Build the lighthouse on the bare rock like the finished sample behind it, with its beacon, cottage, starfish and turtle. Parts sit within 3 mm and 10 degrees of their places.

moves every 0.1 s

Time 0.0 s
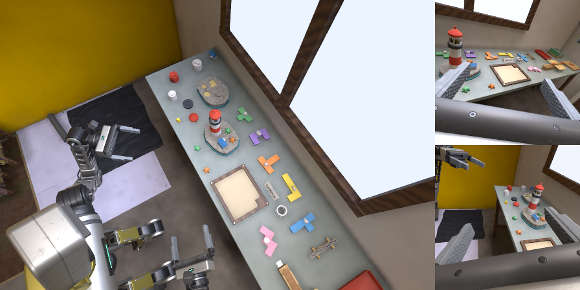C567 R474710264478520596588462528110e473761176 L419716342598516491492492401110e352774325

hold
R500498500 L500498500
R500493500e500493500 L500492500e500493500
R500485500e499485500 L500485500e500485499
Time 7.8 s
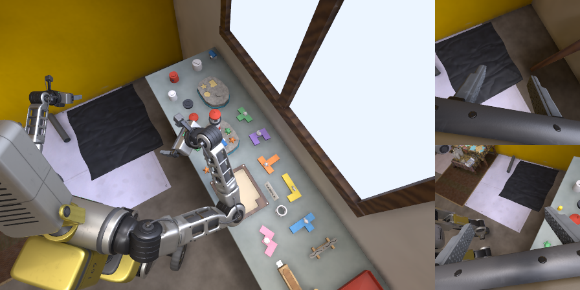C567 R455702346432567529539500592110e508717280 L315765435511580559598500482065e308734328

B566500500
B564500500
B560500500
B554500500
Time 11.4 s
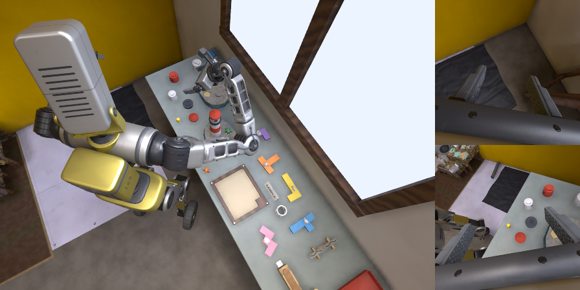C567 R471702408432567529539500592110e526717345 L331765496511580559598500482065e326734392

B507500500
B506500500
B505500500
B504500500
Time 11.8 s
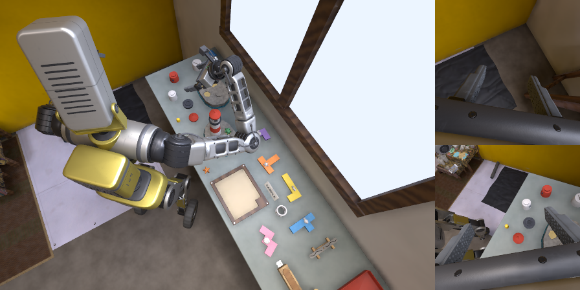C567 R472702410432567529539500592110e526717347 L332765499511580559598500482065e326734395

B503500500
hold
B501500500
hold
hold
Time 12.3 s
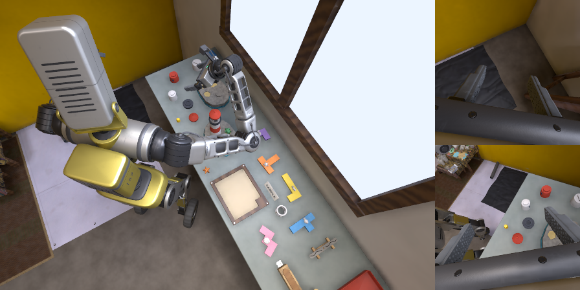C567 R472702411432567529539500592110e526717348 L332765499511580559598500482065e326734395

hold
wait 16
B498500500
B492500500
B486500500
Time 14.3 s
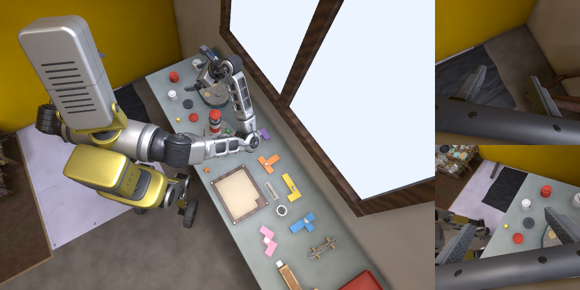C567 R472702410432567528539500592110e526717347 L332765498511580559598500482065e326734394

B487500500
hold
hold
hold
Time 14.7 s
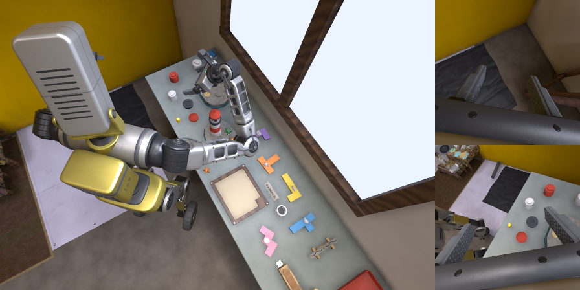C567 R471702406432567529539500592110e525717344 L331765495511580559598500482065e325734391

hold
hold
hold
L485500491500498500500
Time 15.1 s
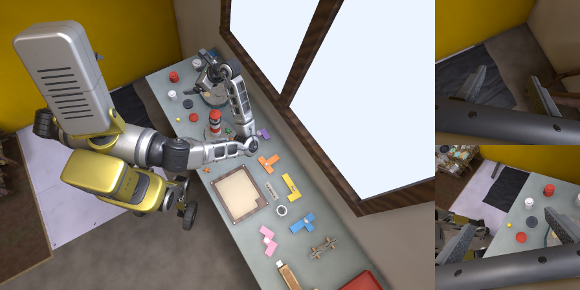C567 R471702407432567529539500592110e525717344 L331765495511580559598500482065e325734391

L469500482501495500500
L457500475502493500500
L453500472502492500500
L451500470501491500500e480503469
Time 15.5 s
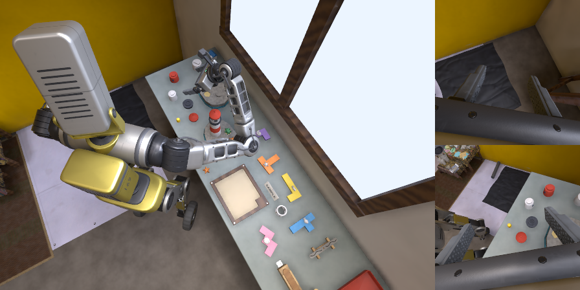C567 R471701406432567529539500592110e525717344 L315765485505578562600500491065e316735381

L450500470501491500500e483502471
L450501471502492500500e485501472
L450501471502492500500e486499473
L450500470501491500500e487498474
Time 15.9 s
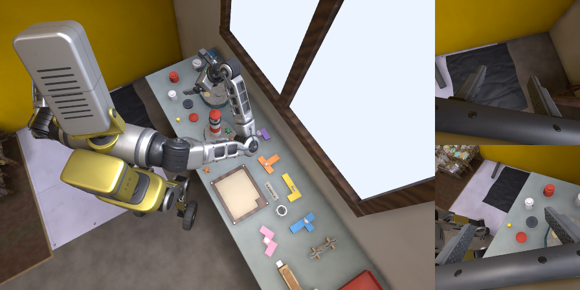C567 R471701406432567529539500592110e525717344 L293765473498577564600500504065e310736368

L450500470501491500500e489498476
L450500470501492501500e491498478
L449500470501492501500
L449500470502491500500
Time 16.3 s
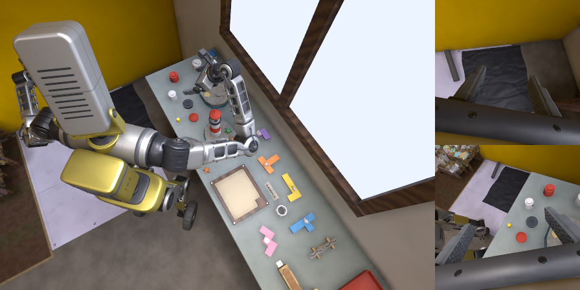C567 R471702406432567529539500592110e525717344 L272765460489576565599500516065e305734359

L450500470502491500500
L450501470501491501500
L451500471501492501500
L459501475501493501500
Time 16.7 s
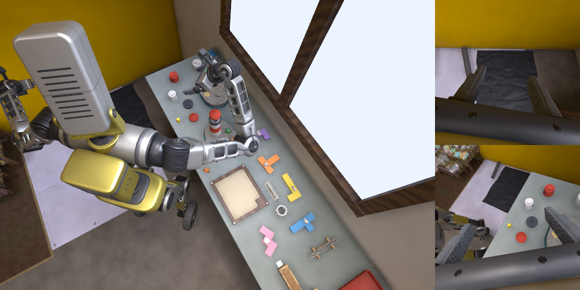C567 R471701406432567529539500592110e525717344 L250765448481574565596500528065e302732353

L469500481501494501500
L483500490
L494500497
hold
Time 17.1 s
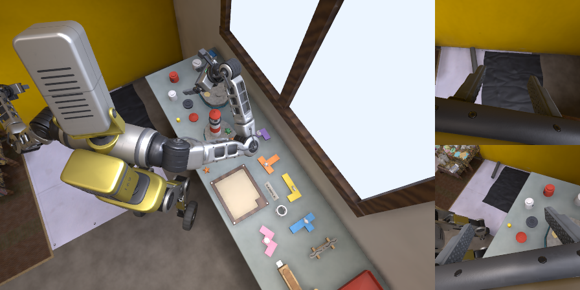C567 R471702406432567529539500592110e525717344 L242765442477573564594500533065e300730352

hold
hold
B500500496
B500500489
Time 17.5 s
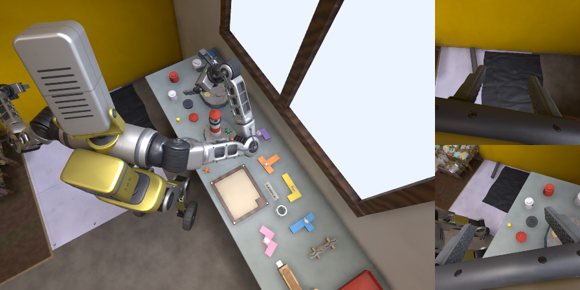C567 R471702406432567529539500592110e525717343 L243765444478573564595500532065e300730352

B500500481
B500500473
L501500501 B500500465
B500500457
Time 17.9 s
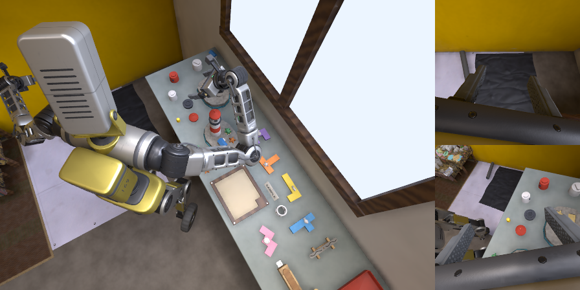C567 R478701400435567535547500588110e527717334 L254765458483573566597500524065e303730360

R501500499 B500500450
B500500444
B500500439
L501500500 B500500433
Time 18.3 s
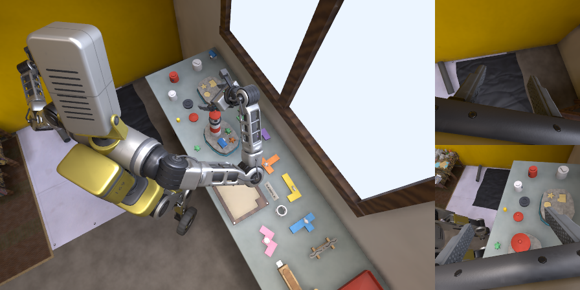C567 R491701386442567546562500579110e527717315 L280765482495573568600500507065e311730377

B500500428
L501500500 B500500424
B500500421
B500500419
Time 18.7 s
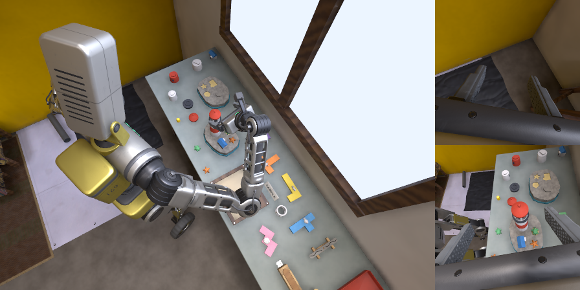C567 R503701366454567558578500563110e523717288 L320765507510573567599500484065e326730397

B500500417
B500500415
B500500415
B500500416
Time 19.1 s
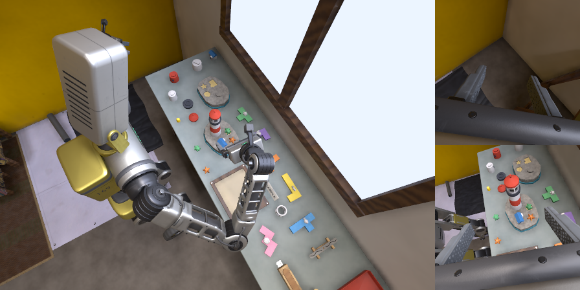C567 R511701340469567568591500541110e511717260 L369765523527573563592501460065e347730415

L500500500 B500500417
B500500419
B500500422
B500500426
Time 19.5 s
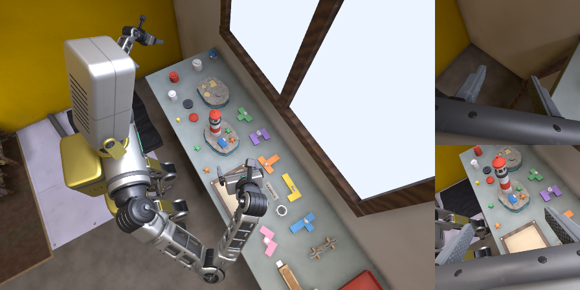C567 R513701315486567573598500518110e493717237 L418765526541573554580501439065e371730427

B500500430
B500500435
B500500441
L499500500 B500500447
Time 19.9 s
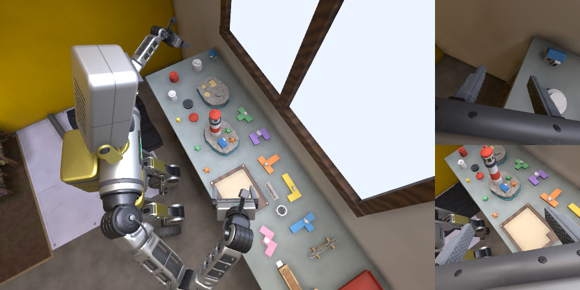C567 R510701295500567574600500500110e475717222 L456765521550573546567501426065e392730432

B500500453
B500500460
L499500500 B500500468
L499500501 B500500476
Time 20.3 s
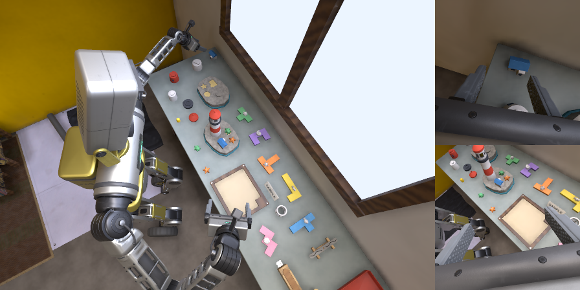C567 R506701284509567574599500489110e462717215 L478765514555573540558501419065e406730433

R500500501 B500500483
L499500501 B500500491
R501500501
hold
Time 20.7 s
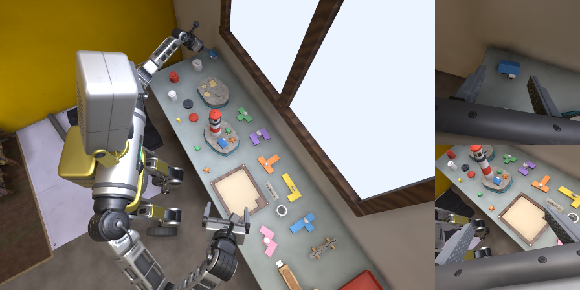C567 R505701282510567573599500486110e459717213 L482765513556573539556500417065e409730433

hold
hold
L506509502500499500500
L512519504
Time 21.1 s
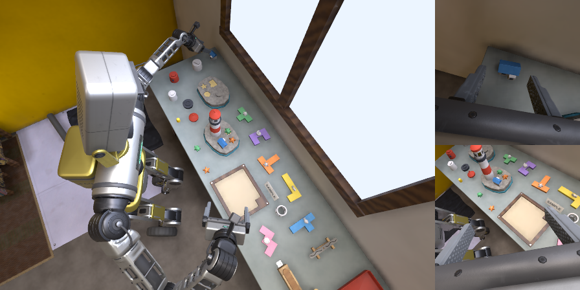C567 R505701282510567573599500486110e459717213 L483768513556573539557500418065e410730433

L517525506500498500500
L518527507
L516526507500499500500
L514523508
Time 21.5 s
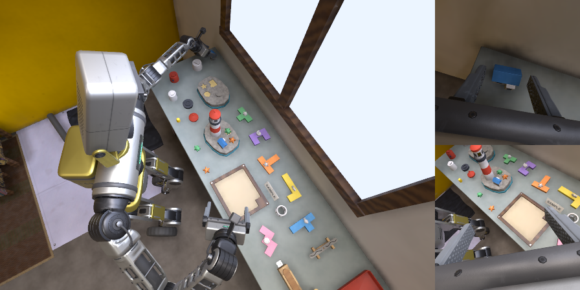C567 R506701282510567573599500486110e459717213 L490779516555573540558500419065e420730434

L510518507
L506512505
L503506502
L501502500
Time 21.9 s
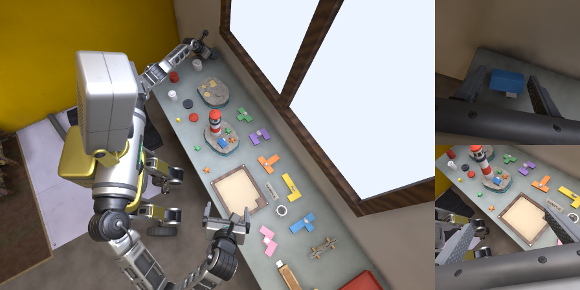C567 R506701282510567573599500486110e459717213 L493783518555573540558500419065e427728435

hold
L499500500500499500478
L500500500
hold
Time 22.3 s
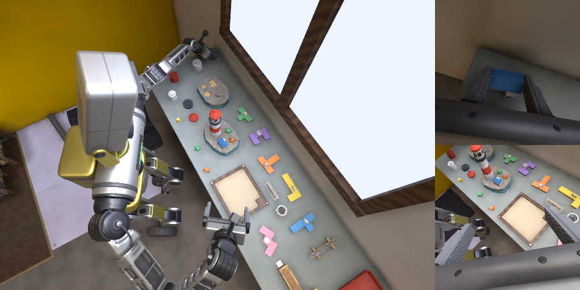C567 R506701282510567573599500486110e459717213 L493783518555573540559500419047e426729435

hold
hold
L500500500500500500494
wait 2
L500485500
L500471497e486501500
L497469482500501500500e474509493
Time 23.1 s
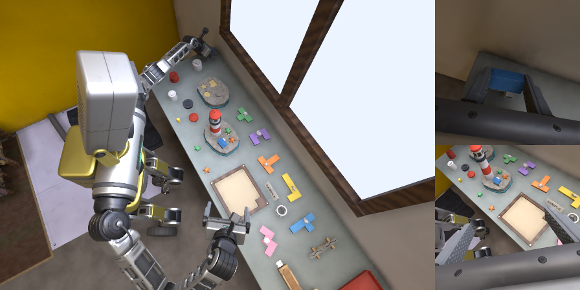C567 R506701282510567573599500486110e459717213 L493777517555573541559501419047e423729435

L494479464e465517484
L491489453e462521476
L490495448e465522472
L490498445e468521469
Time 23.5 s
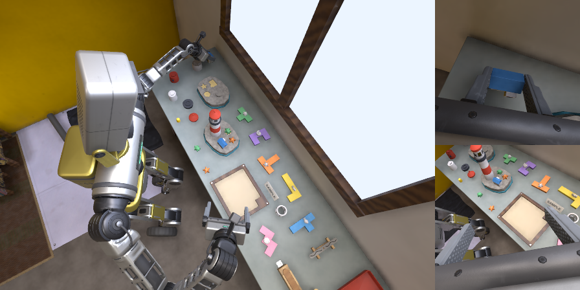C567 R506702282510567573599500486110e459717213 L489771499555573540559501419047e408737426

L490499444e472518468
L490499444e475515467
L491499445
L491499445
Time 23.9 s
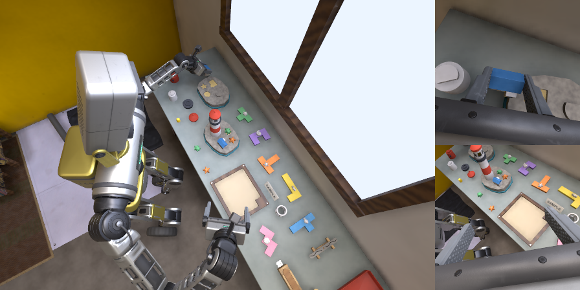C567 R506701282510567573599500486110e459717213 L485770476555573540559501419047e397743412

L491500446
L493499454500501500500
L495500465
L497500481
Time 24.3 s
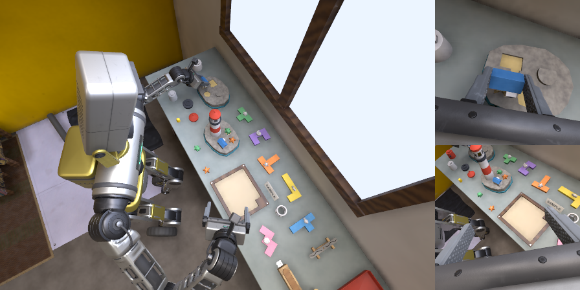C567 R506701282510567573599500486110e459717213 L481769457555573540558501419047e390746400

hold
hold
hold
L510501507499500501500
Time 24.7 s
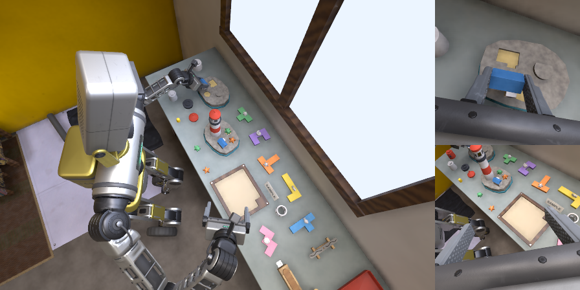C567 R506701282510567573599500486110e459717213 L481770456555573540558501419047e390746399

L520502515
L526503519498500501500
L526504519498500501500
L519507514499500501500
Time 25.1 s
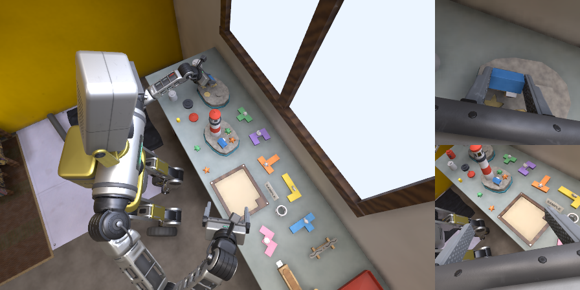C567 R506701282510567573599500486110e459717213 L492771463554575538558499419047e400747407

L510511507
L503510502
L501507501
L500506500
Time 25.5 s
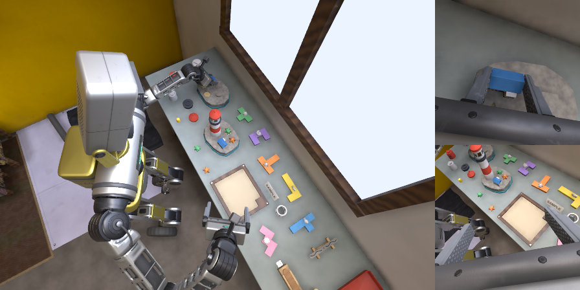C567 R506701282510567573599500486110e459717213 L493775465553576538558500419047e403747408

L500505500
hold
hold
L499502499500500500514
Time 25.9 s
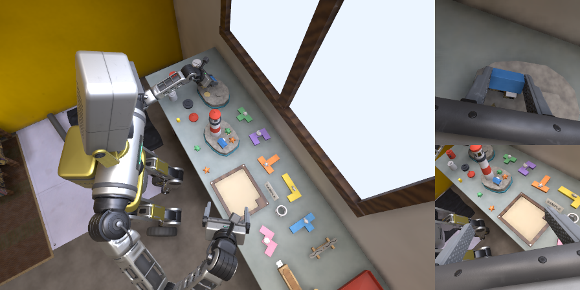C567 R506701282510567573599500486110e459717213 L493776464554575538558500418050e403748408

hold
L500500500
hold
hold
hold
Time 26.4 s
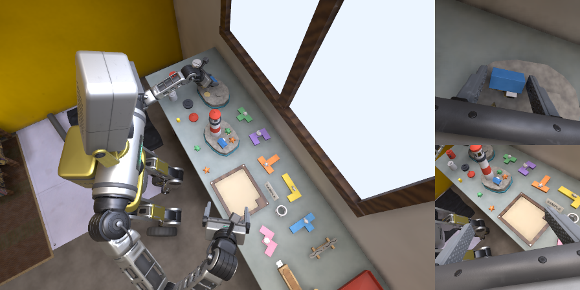C567 R506701282510567573599500486110e459717213 L493776464554575538558500419061e402748407

L494489495
L487477491
L486467490
L490460493
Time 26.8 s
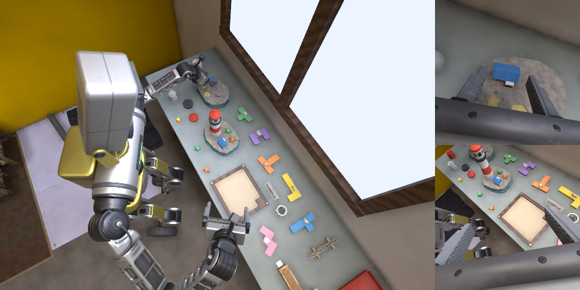C567 R505701282510567573599500486110e459717213 L489766461554575538558500419061e399747407

L495454496
L498450499
L500448500
L500449500
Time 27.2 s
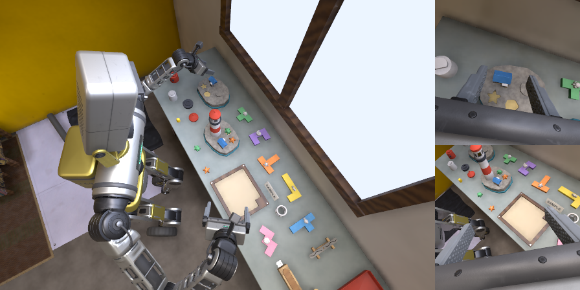C567 R506701282510567573599500486110e459717213 L488744460554575538558500419061e401743416

L501449500e521487527
L500451500e517480530
L500459500e507475530
L500470500e501475526
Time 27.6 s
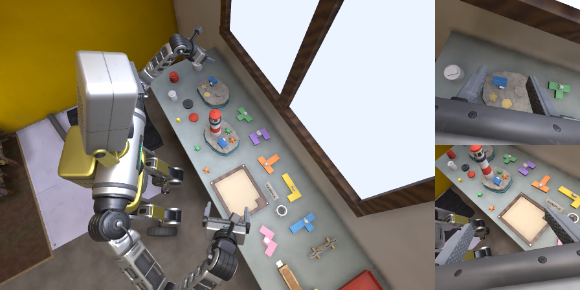C567 R506701282510567573599500486110e459717213 L488725460554575538558500419061e407735428

L500484500e500485514
hold
L500500500
hold
B500500499
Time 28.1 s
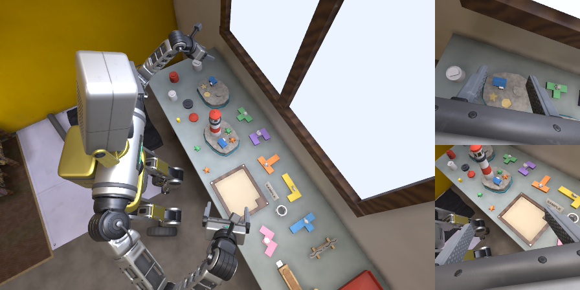C567 R506701282510567573599500486110e459717213 L488723460554575538558500419061e407731431

B500500493
B500500480
L501500500 B500500465
R500500499 B500500451
